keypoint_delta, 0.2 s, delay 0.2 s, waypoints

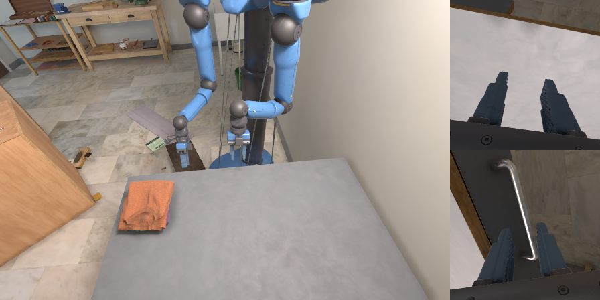R -266 864 703, 3 82 -57, 1 57 82, 30. L 14 726 625, -4 95 -31, 100 5 3, 42. Base. Camera 1643, -5 73 68, 100 6 0

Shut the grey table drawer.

R499460520504500500500500500 L499500499501499501501499501 B500500500
